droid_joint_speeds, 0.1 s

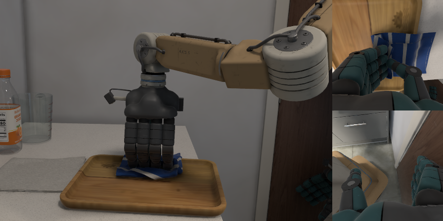R joints -23 8 65 80 -34 -15, 230 -226 621, 51 41 -75, 61 -80 -3, 156, tips 0 -96 181, 43 93 184, 14 93 184, -14 93 184, -43 93 184. L joints 4 55 93 55 -95 132, 401 541 957, 0 0 -100, 63 -78 0, 0, tips 0 9 177, 43 -11 182, 14 -11 182, -14 -11 182, -43 -11 182. Torso joints 672. Camera -154 1108 1245, 65 -73 -21, -74 -67 3

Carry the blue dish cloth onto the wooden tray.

[0.00, 0.00, 0.00, 0.00, 0.00, 0.00, 0.00, 0.000, 0.000, 0.000, 0.000, 0.000, 0.000, 0.000, 0.000, 0.000, 0.000, 0.000, 0.000, 0.000, 0.000, 0.000, -0.03, 0.07, 0.16, -0.11, -0.10, 0.10, 1.00, 0.000, 0.000, 0.000, 0.000, 0.000, 0.000, 0.000, 0.000, 0.000, 0.000, 0.000, 0.000, 0.000, 0.000, 0.000, 0.000]
